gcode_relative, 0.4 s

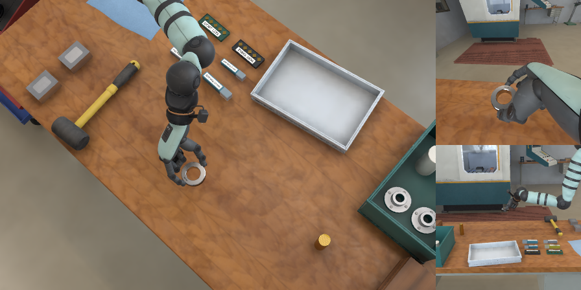R 290 464 168, 4 60 -80, 98 -17 -7, 34, tips 14 13 124, 23 79 125, 5 45 63, -12 43 56, -28 40 51. Base. Camera 428 789 1310, -19 -27 -94, -68 73 -7

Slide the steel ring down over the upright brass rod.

G91 G1 X-21.7 Y89.0 Z-0.3 A-0.2 B-0.3 C12.1 S19.3
M100 (thumb) 1.2 -0.8 0.9
M100 (index) 0.0 0.9 1.0
